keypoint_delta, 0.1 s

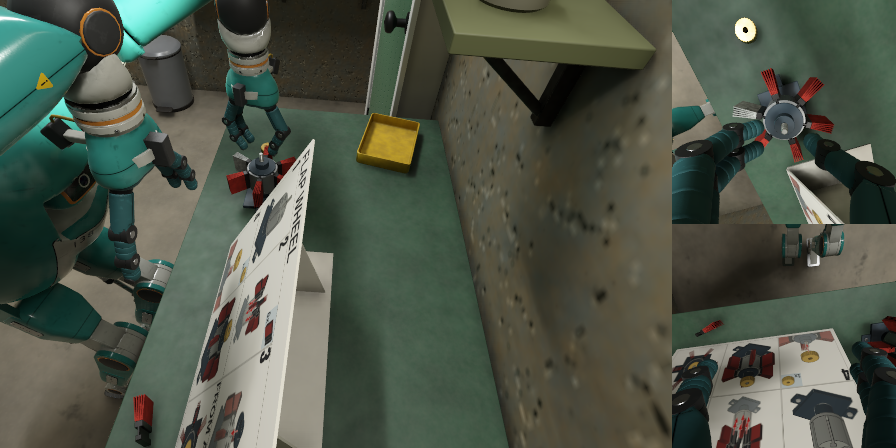R -195 372 306, 0 100 0, 13 0 99, 126, tips 0 -75 146, 12 74 147, -12 74 147. L -113 452 564, 1 100 0, 91 -1 -42, 38, tips 0 28 146, 12 -27 147, -12 -27 147. Base. Camera 591, 5 77 64, 100 -6 0

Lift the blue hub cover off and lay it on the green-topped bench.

R500500500 L501504500495499503503499499t500498500i500502500m500502500
